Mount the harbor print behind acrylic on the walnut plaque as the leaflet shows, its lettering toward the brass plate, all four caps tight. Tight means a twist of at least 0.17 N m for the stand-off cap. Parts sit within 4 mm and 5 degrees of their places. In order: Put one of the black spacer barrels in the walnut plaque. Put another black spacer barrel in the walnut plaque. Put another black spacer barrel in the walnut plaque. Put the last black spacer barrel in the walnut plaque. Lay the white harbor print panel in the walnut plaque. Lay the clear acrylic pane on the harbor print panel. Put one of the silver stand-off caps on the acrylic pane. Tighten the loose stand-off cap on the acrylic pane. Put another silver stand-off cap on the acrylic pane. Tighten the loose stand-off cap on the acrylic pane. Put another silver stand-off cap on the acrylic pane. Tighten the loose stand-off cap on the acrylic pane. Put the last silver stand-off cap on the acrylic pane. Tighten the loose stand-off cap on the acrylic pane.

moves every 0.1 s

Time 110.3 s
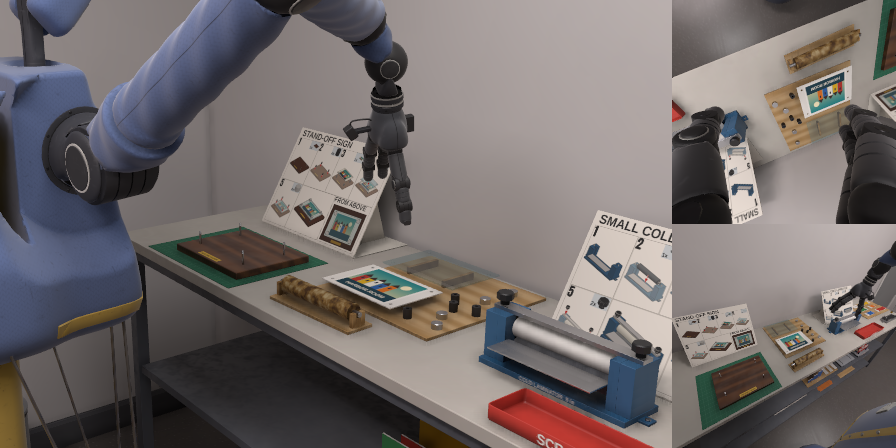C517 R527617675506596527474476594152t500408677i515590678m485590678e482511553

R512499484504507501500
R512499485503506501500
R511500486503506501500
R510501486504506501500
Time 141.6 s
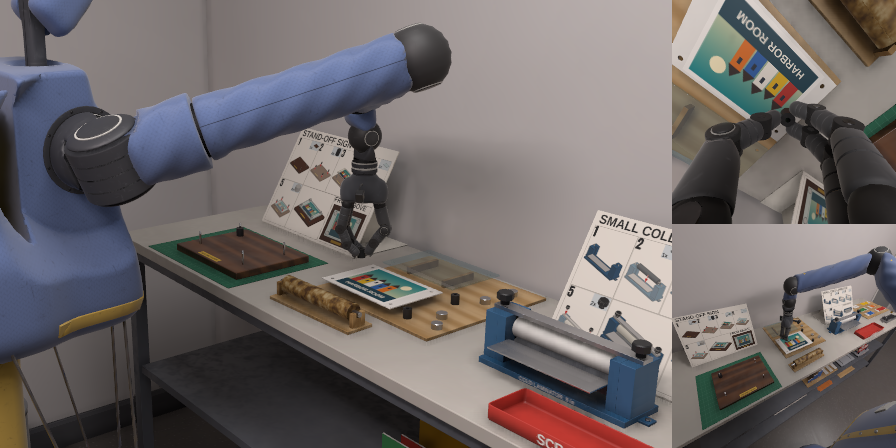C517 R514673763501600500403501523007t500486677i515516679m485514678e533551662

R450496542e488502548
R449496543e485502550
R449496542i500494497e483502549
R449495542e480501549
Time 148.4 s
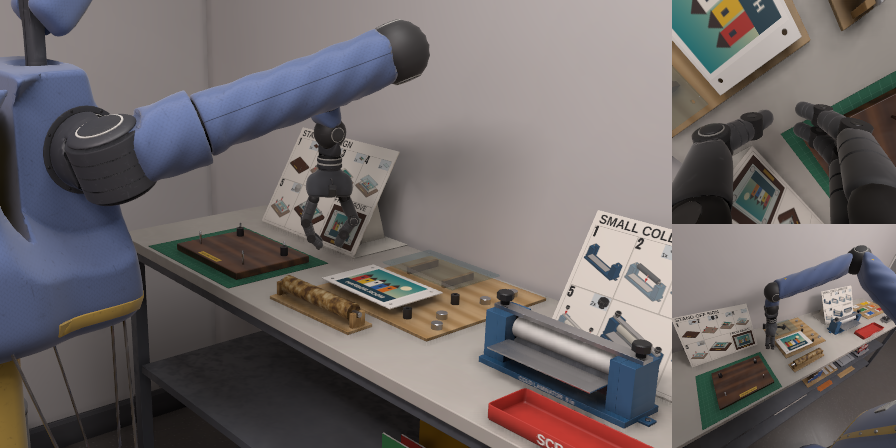C517 R499675781500600501400500493028t500474677i515524678m485524678e528551682

R553499461500484499500e514498455
R552498461500484499500e512498457
R553500461499484500500e510499459
R554500462499484500500e509501460
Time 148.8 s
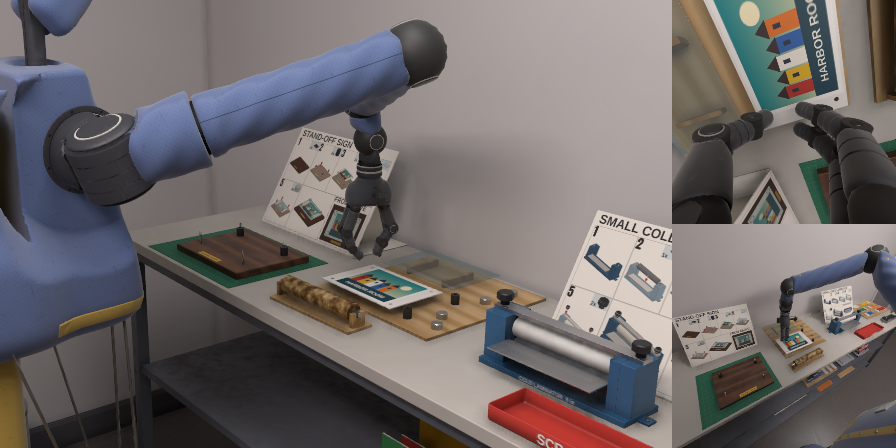C517 R522676764499600501405500469027t500474677i515524678m485524678e533549662

R553500462500484499500e507501462
R553499461500484499500e505499463
R552499462500483499500e504500467
R551499463500483499500e507512466
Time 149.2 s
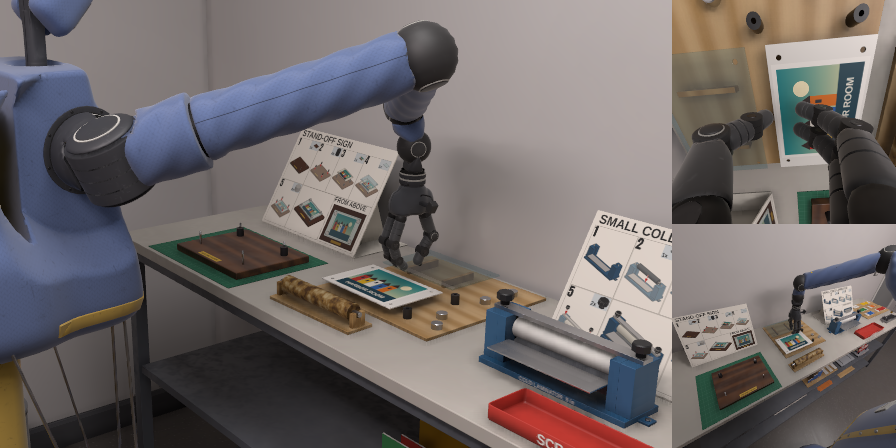C517 R546676748499600501415500447027t500474677i515524678m485524678e535549646

R550500463500484499500e507517468
R544500467500485499500e504512476
R537500473499486499500
R524502483499491499500
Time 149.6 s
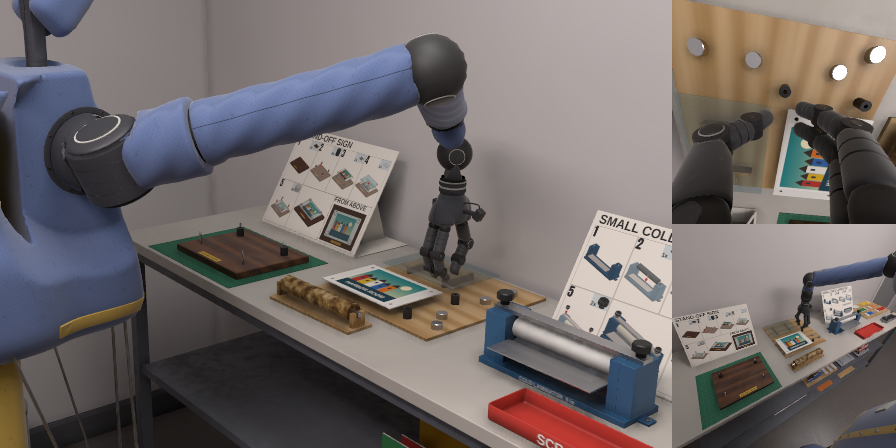C517 R565677734499600501429500429027t500474677i515524678m485524678e537553634

R513505490500496499500
R505503496500499499500
hold
hold
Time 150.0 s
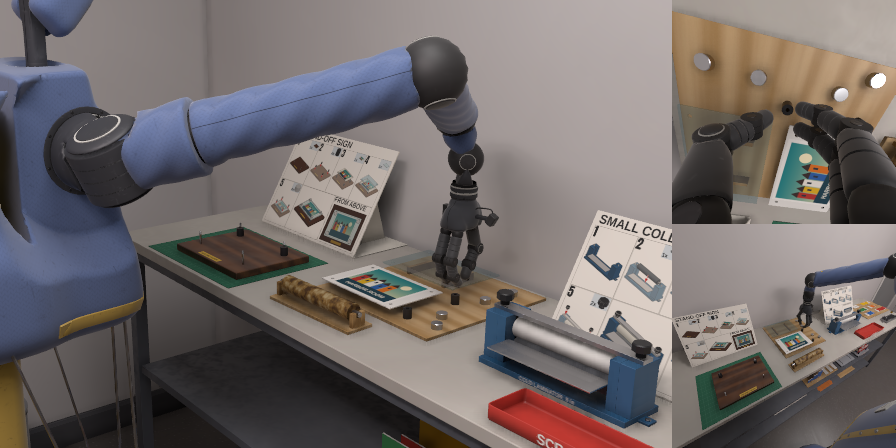C517 R570679731499600500432500427027t500474677i515524678m485524678e537554632

hold
hold
hold
hold
R498498500
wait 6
R498505500
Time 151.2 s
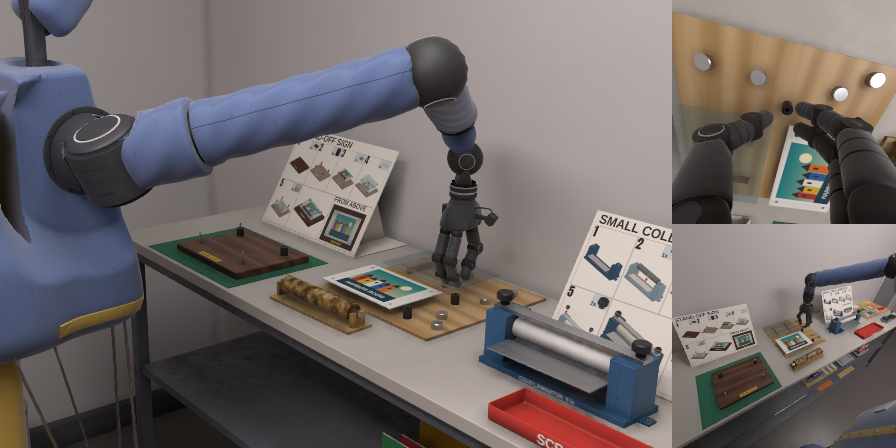C517 R569678731500600500432500427027t500474677i515524678m485524678e537554632

R497513500
R497519500e505518502
R497519500e507526500
R498517499
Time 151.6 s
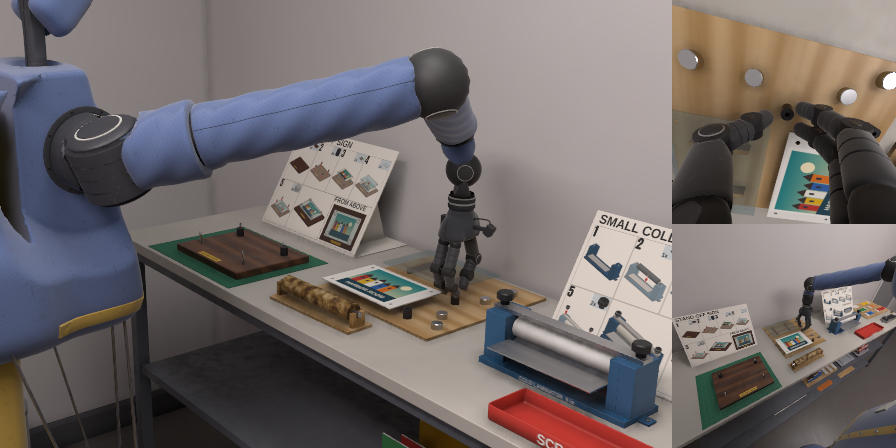C517 R569686731500600500432500427027t500474677i515524678m485524678e539560633

R498512499
hold
hold
hold
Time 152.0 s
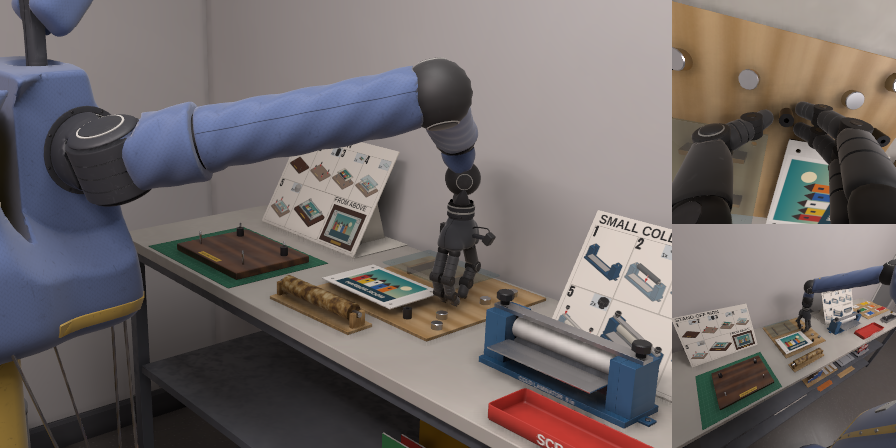C517 R569689731500600500432500427027t500474677i515524678m485524678e540563632

R499499500t500504500i500495500m500496500
Rt500505500m500495500
Rt500505500i500494500m500495500
Rt500505500i500494500m500495500
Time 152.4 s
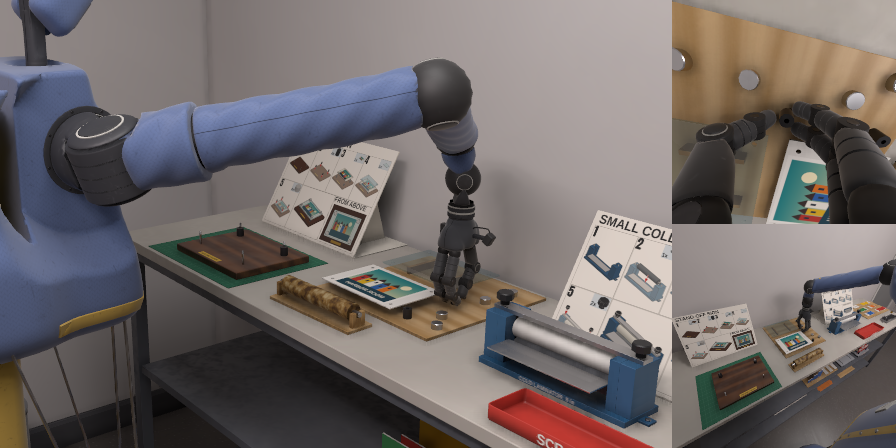C517 R569690731500600500432500427019t500479677i515519678m485520678e540563632

Rt500505500i500494500m500495500
Rt500505500i500494500m500495500
Rt500505500i500494500m500495500
Rt500501500i500498500m500499500
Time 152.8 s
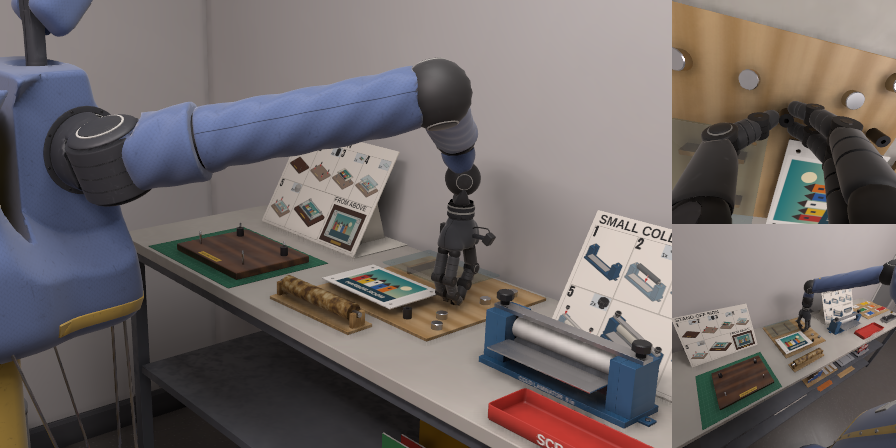C517 R569689731500600500432500427010t500483677i515514679m485516679e540563632

Rt500503498i500497498m500498498
Rt500505497i500496497m500496498
Ri500496498
Rt500506498i500495498m500496499
